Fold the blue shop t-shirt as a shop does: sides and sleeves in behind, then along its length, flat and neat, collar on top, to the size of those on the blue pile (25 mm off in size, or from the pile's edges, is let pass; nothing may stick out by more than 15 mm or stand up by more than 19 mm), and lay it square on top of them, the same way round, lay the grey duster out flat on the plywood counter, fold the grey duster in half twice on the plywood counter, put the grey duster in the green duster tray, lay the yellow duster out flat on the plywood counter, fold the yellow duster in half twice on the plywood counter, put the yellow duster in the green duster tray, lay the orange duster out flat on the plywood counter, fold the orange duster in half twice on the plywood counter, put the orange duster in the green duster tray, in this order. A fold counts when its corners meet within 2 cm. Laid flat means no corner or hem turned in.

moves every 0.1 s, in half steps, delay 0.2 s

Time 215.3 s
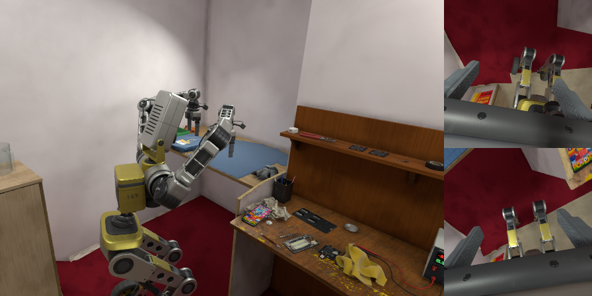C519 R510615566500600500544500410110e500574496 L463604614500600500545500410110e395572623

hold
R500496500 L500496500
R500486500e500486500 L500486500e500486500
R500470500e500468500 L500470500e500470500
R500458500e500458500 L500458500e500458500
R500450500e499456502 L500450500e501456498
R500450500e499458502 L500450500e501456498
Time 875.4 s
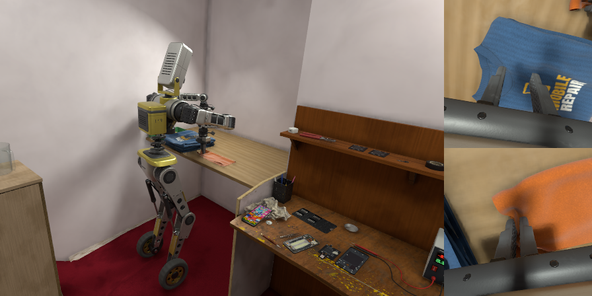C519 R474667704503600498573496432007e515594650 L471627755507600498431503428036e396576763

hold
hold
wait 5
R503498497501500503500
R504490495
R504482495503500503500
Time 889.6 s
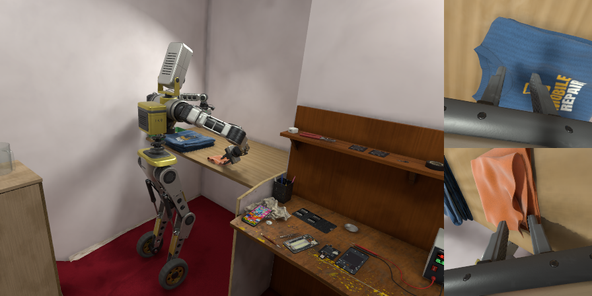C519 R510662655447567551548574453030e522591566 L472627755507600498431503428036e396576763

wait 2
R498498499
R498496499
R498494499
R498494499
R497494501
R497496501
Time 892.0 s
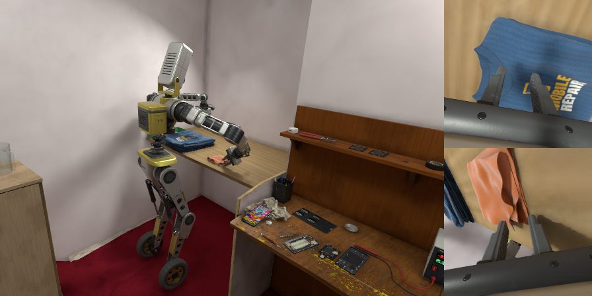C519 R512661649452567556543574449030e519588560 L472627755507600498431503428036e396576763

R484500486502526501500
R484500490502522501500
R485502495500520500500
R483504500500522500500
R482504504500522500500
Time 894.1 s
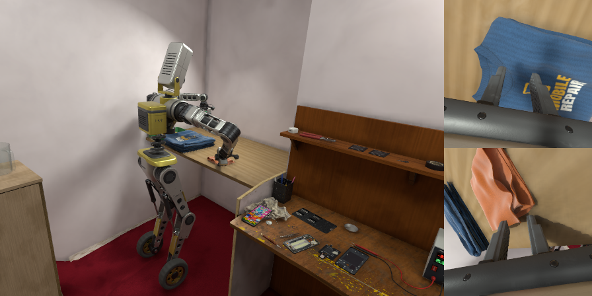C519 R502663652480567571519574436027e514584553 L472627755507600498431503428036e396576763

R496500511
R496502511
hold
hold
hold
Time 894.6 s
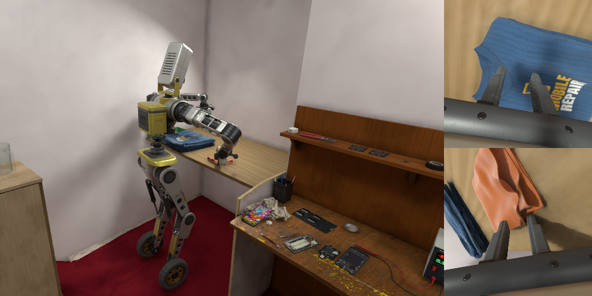C519 R501663655480567571519574436027e515586555 L472627755507600498431503428036e396576763

R499500502500500500497
R499500502500500500489
R500502500
R501506498500500500482
R502508494
R502506494500500500492
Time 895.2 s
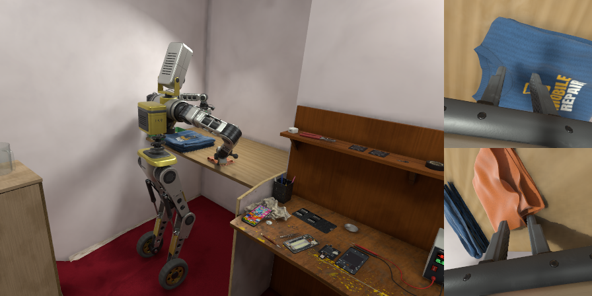C519 R501663655480567571519574436027e515586555 L472627755507600498431503428036e396576763

R502504494
R500502494
hold
hold
hold
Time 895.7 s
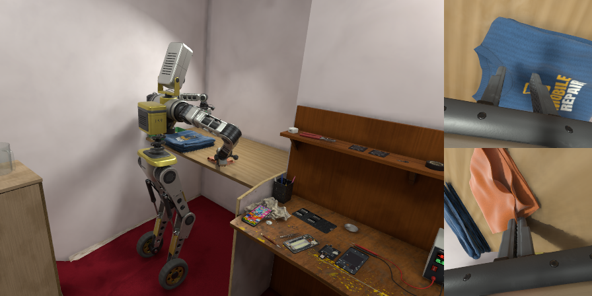C519 R502664653480567571519574436002e515586555 L472627755507600498431503428036e396576763

R502494501
R503488499
R505486498
R505490498
R505494498
R507498498
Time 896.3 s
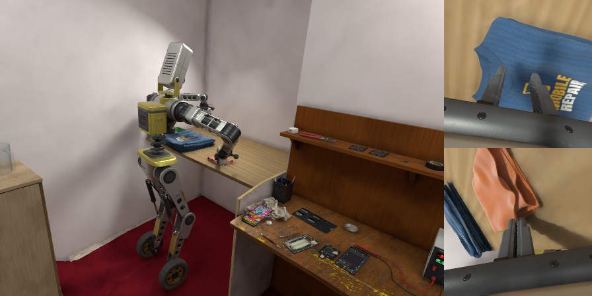C519 R502662653480567571519574436002e514585554 L472627755507600498431503428036e396576763

R510500497
R511500498
R514500496
R516500497
R516500497
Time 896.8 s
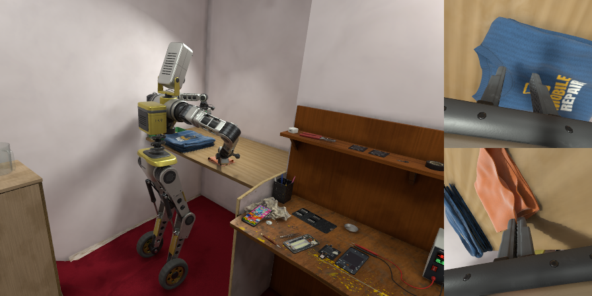C519 R504662652480567571519574436002e514584553 L472627755507600498431503428036e396576763

R516500497
hold
R504500499
hold
hold
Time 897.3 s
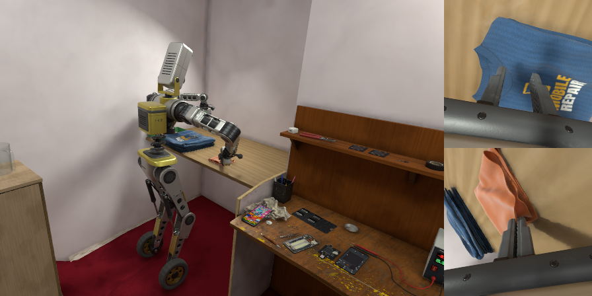C519 R508662651480567571519574436002e514584553 L472627755507600498431503428036e396576763

hold
R498504499
R498506499
R498504499
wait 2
R498496506500500500510
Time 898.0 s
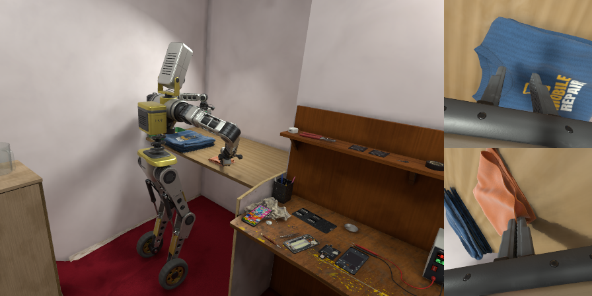C519 R508662651480567571519574436002e514584553 L472627755507600498431503428036e396576763

R496490511500500500520
R497490509
R499492504
R501494496
R505496487
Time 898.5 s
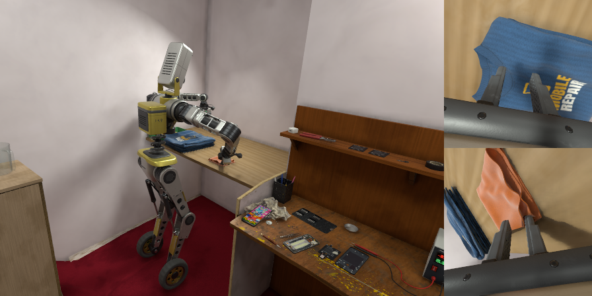C519 R507661653480567571519574435022e514584554 L472627755507600498431503428036e396576763

R506498477
R507498473500498500504
R511496470494494498500
R513494471489488496500
R513488469485486495500
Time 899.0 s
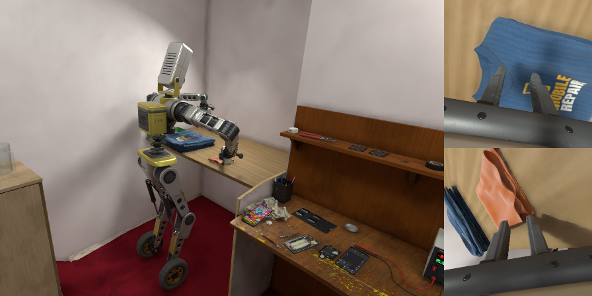C519 R509660648479568571519574435026e512582551 L472627755507600498431503428036e396576763

R515484465485484495504
R517480464485484495500
R516480466487486495500
R512488479492492497500
R503496492
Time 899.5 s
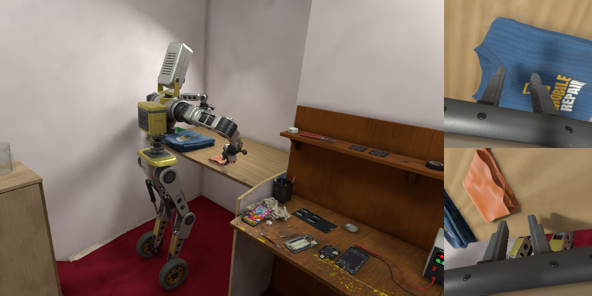C519 R513656638474577558532563430030e509577548 L472627755507600498431503428036e396576763

hold
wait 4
R501500503
hold
hold
hold
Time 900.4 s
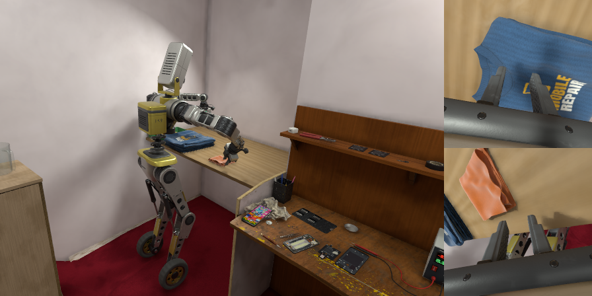C519 R513655637473579556534562429030e508576547 L472627755507600498431503428036e396576763

R491500514489492494500
R484500526479484486497
R483500530476480483500
R486500529477482486500
R486500527477482486500
R486500527476482483500
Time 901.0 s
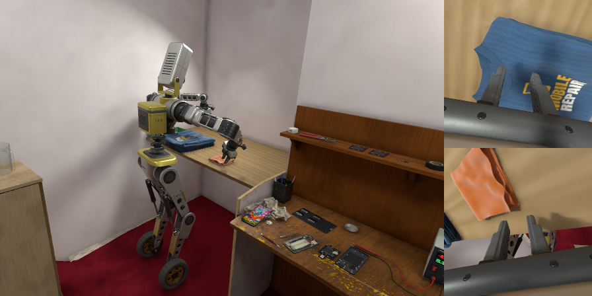C519 R511655641474587543546550426027e513580552 L472627755507600498431503428036e396576763

R484504526476484483500
R487508525479488482497
R488512523481488483500
R488516521481488483500
R491520518480488480500
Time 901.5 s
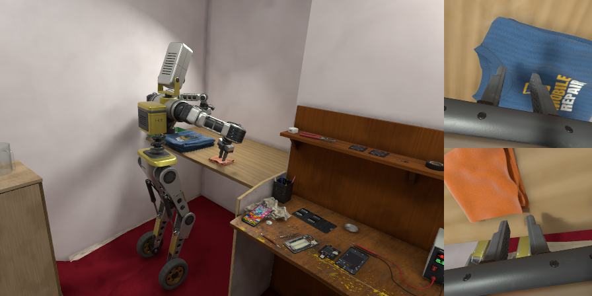C519 R507656648484597520562526426024e523589567 L472627755507600498431503428036e396576763

R495520515481488481500
R497520509489494490500
R500520506
R501520503
R503520503500498500500
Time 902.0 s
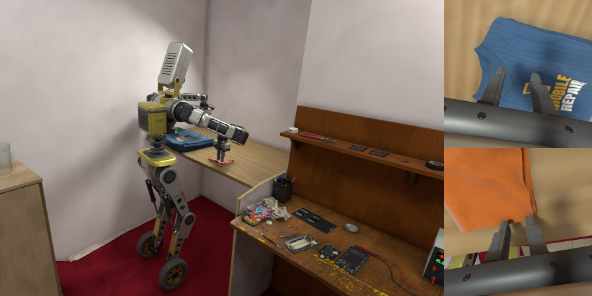C519 R505660653497600503572504430024e528596583 L472627755507600498431503428036e396576763

R502518505500498500497
R504518506500500500508
R503514503
R503510503
R501506503
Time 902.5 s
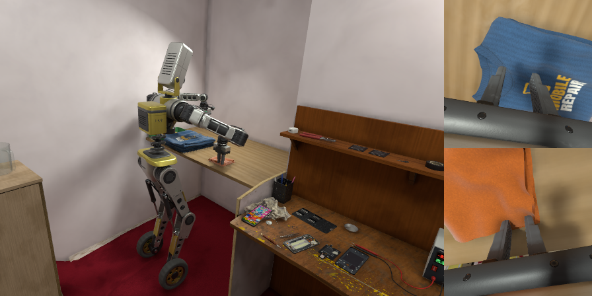C519 R506666654497600502572503431022e528599585 L472627755507600498431503428036e396576763

R502506501
hold
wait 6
R502494501
R503484499
R503480499e505484498
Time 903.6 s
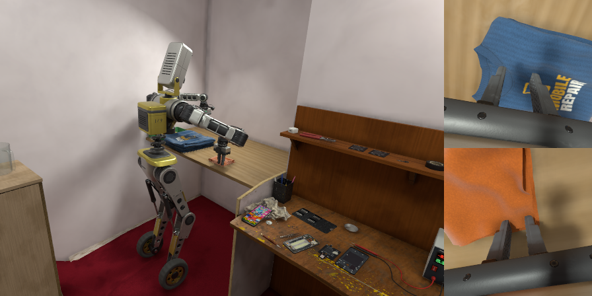C519 R507667655498600502572503431022e528599585 L471627755507600498431503428036e396576763

R501478496502500501503
R506478496506496506500
R510480491510490514504
R516482484513488517500
R518484479513488517500
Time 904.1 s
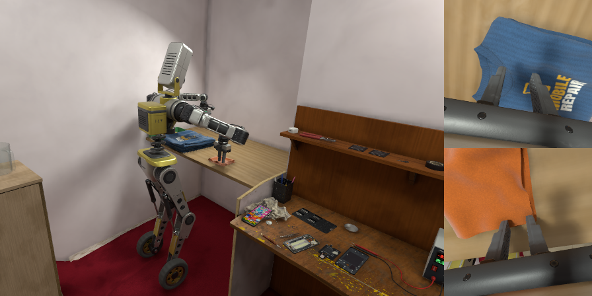C519 R507662654496600504573506432025e528596583 L472627755507600498431503428036e396576763

R521484476513488517503
R524486475514488515500
R517492483509492510500
R506498494
hold
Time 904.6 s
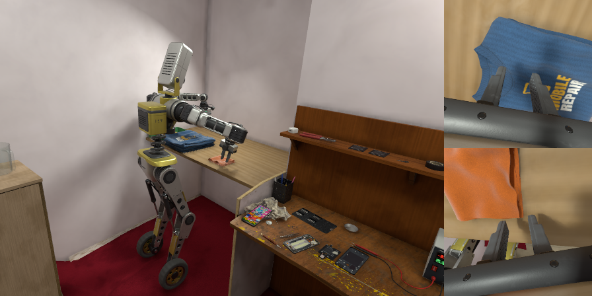C519 R513657648479597515577526442030e524590569 L472627755507600498431503428036e396576763

hold
B499500500
B492500500
B479500500
B465500500
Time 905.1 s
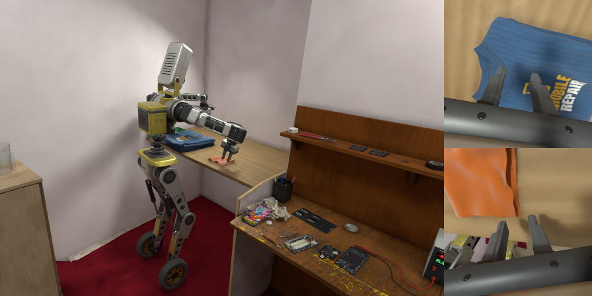C519 R513657647477596516578528444030e523589568 L471627755507600498431503428036e396576763

B453500500
B445500499
B441500499
B441500500
B446500500
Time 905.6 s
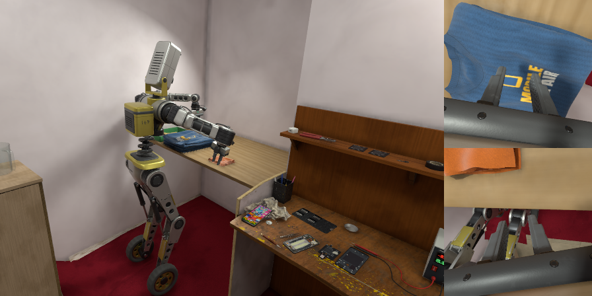C519 R495657632477596516578528444030e508589555 L454627740507600497430503428036e380576751

B455500500
B467500500
B480500500
hold
hold
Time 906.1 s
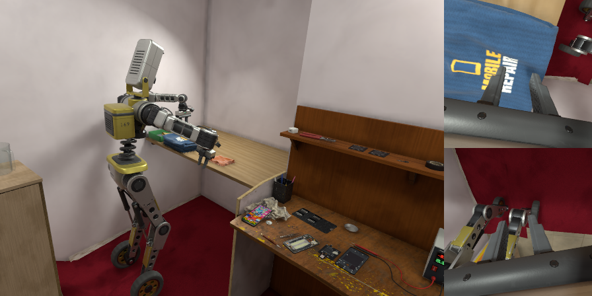C519 R476657616478596516578528444030e487589538 L434627724507600498430504428036e360576733

hold
hold
hold
hold
hold
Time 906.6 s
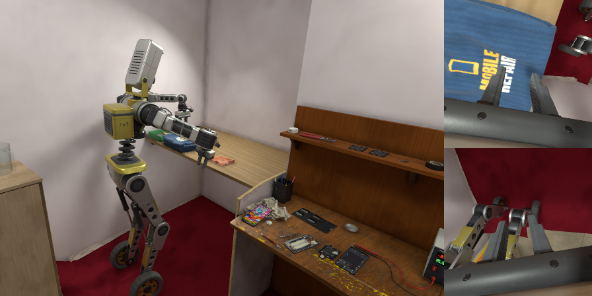C519 R476657616478596516578528444030e486589537 L434627724507600498430503428036e359576732

R519494524499488497500 L502504465506500496500
R538488548498476495504 L504510429511500493500
R545486558498470493500 L506514417513500492500
R542488555498470493500 L507516420513498492500
R540488555498470493500 L508516422513498492500
R538490554498470493504 L512516426512500491500
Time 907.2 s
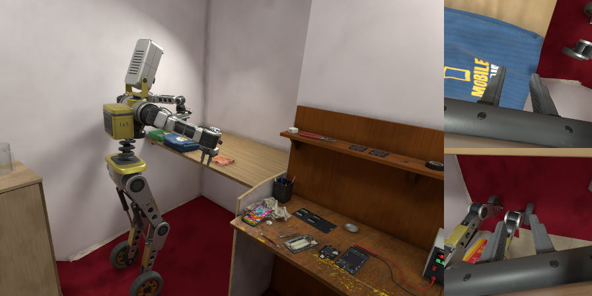C519 R482655624478597512586525455034e490591546 L435629712511599504431511429036e360577732

R535492551498472493500 L513518428512500491500
R533494550498472493500 L514520431513500492500e555502488
R530498547498472493500 L516522436513500492500
R528498546498470493500 L519522441513500492500
R526500545498468493500 L521524446512500491500
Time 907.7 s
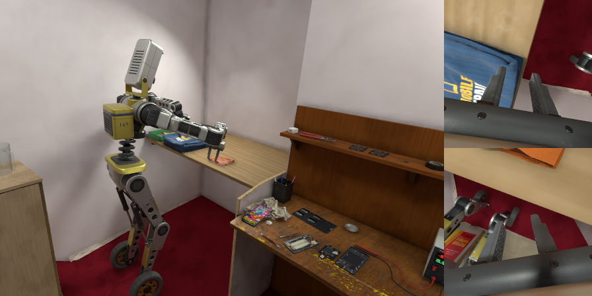C519 R493652638482598504596519481038e494593565 L438634692519597517433526430036e372578730

R524500547500466494503 L526524450514500490500
R522504546503466492500 L529526453517498487500
R519504547505466493500e495492549 L531530454519500481504
R517504548503466492500 L531532456520500480500
R517506548502464494500 L530534458522500480500
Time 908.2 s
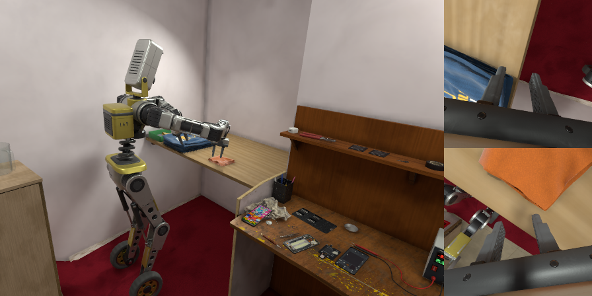C519 R500653651487599499599513511041e494593581 L444640677528591530437541434036e390583721

R516508546502464494500 L532538458523500478500
R514508543503466492503 L534540459523500478504
R509510539503466492500 L530538462522502480500
R509512535505466493500 L529536466522502480500
R507512528504464495500 L528536470523500478500
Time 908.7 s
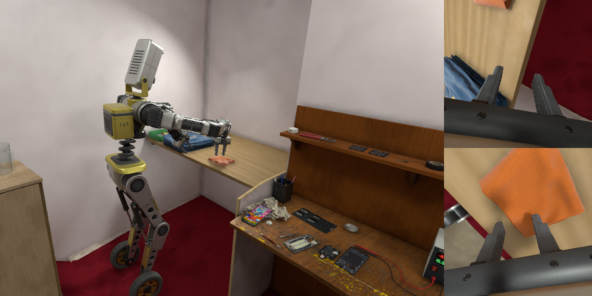C519 R504654663493600498590507543043e491592595 L453650665545576547448565445044e406592706

R505514523502466494500 L526534473523500478500e532526435
R504520518502476494500 L525530477519500481500
R502526513501486496500 L528526482519500483500
R500530511503490499500 L529526489519500483500e503538455
R501530509503492499500 L530524494519502481500e494546462
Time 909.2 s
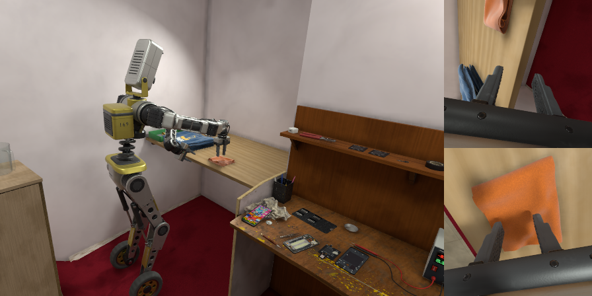C519 R506658671499600499573502568044e488593603 L460660657558555560462584461044e415600688

R503526503 L529520497519502481500e490546467
R500520500 L525516500517500483500e489540471
R500514500 L524510504512500489500e490528481
R499512502 L521508505506502494500e490520492
L520506509504502495500e493514495
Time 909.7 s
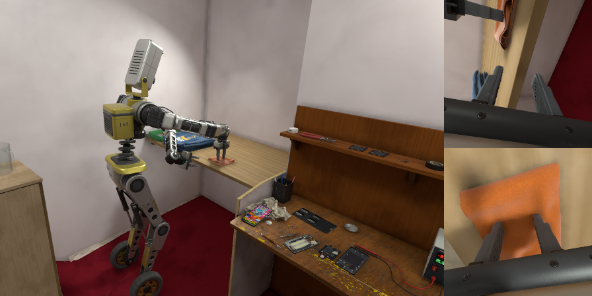C519 R506666672500600500570500572044e486596605 L468665656565533568478595476044e414611678

L517504512504500495500e495510496
L510500508503500497500e496506499
hold
hold
hold
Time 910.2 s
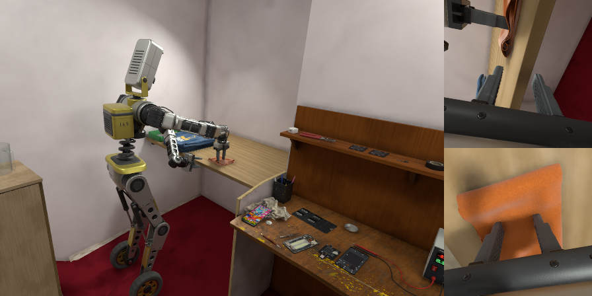C519 R506667673500600500570500572044e485597606 L473667658567526570482597481044e412615676

hold
hold
L502502501
hold
hold
L500500500
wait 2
R500502500
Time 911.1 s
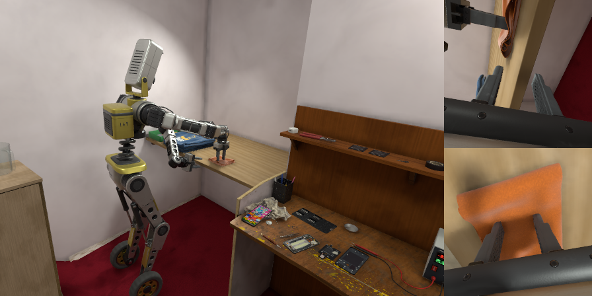C519 R506667673500600500570500572044e485597606 L473667658567526569482597481044e412615676

R500504500
R500504500500508500500
R498502499500518500500
R498502499500524500500
R498504499500524500500
R496502501500524500500
R496502501500524500500
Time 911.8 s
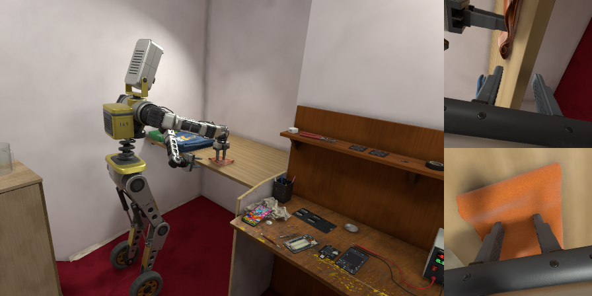C519 R506667673500600500579500562044e485597605 L473667658567526569482597481044e412615676

R496504501500524500500
R496502499500524500500
R496502501500526500500e502496501
R496504501500530500500
R494502500500532500500
